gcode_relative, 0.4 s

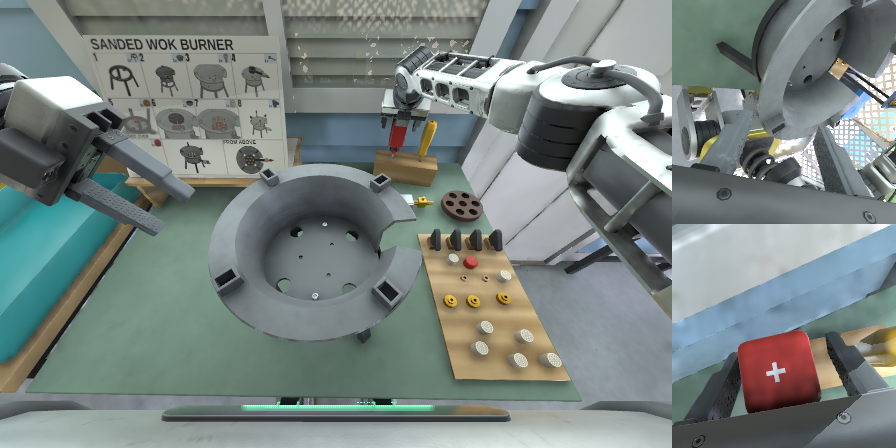R 732 -181 166, 56 -13 -82, -22 -98 1, 75. L 288 198 304, -16 -65 -74, 22 -76 61, 58. Base. Head 0 52. Camera 115 0 496, 62 0 -79, 0 -100 0

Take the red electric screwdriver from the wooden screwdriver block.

T1 G91 G1 X-0.1 Y0.7 Z0.4 A0.0 B-0.2 C-0.5 S20.9
